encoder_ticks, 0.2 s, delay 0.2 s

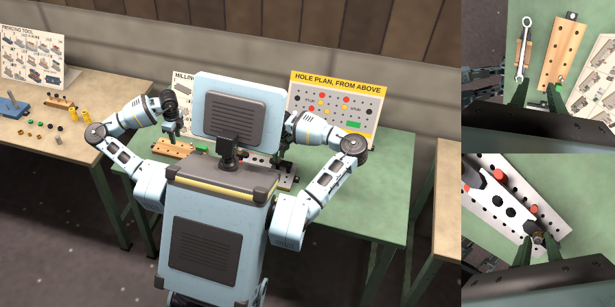R joints 141 31 -100 110 106 -84 20, 456 -104 104, 0 0 -100, 84 -55 0, 27. L joints 138 74 -82 127 -71 106 -34, 375 336 166, 0 0 -100, 100 -1 0, 36. Torso joints 349. Base. Camera -774 -371 1468, 64 25 -73, 33 -94 -4
3647,2397,905,3301,3252,1092,2280,27,3622,2889,1110,3492,1241,3253,1657,36,349,0,0,2048

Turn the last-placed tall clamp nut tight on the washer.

3605,2401,955,3301,3225,1052,1698,27,3623,2888,1110,3492,1242,3254,1657,36,349,0,0,2048
